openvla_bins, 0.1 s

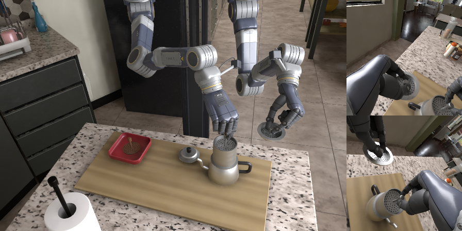R 157 54 882, 7 80 59, 43 51 -74, 2, tips 15 34 125, 16 56 126, 6 45 63, -10 42 56, -22 42 51. L 286 36 855, -57 80 18, -51 -51 69, 1, tips 15 -35 124, 16 -57 126, 7 -45 63, -10 -43 56, -22 -42 51. Base. Camera 795, -6 -78 -62

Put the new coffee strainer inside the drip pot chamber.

128 135 133 128 128 128 0 128 128 128 128 128 128 128 128 128 128 128 128 128 128 128 128 128 128 128 128 128 0 128 128 128 128 128 128 128 128 128 128 128 128 128 128 128 128 128 128
